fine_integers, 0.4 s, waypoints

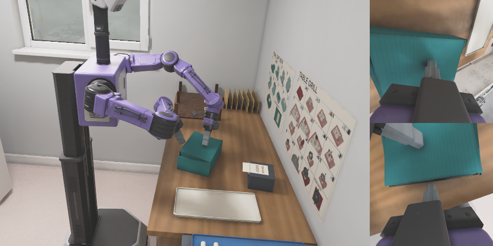R 427 -41 92, 48 -6 -88, -34 -93 -12, 0. L 543 -71 102, -19 -43 -88, -36 -81 47, 0. Base. Camera 346 -1370 835, 6 90 -43, 100 -4 6
42690,-4065,9215,-29570,5737,-7674,0,54288,-7075,10222,26034,-5603,-1334,0,0,0,0

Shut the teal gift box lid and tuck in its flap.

39846,-4949,15951,-30326,6339,-3442,0,54144,-6957,8406,26047,-5591,-1360,0,-1,1,0
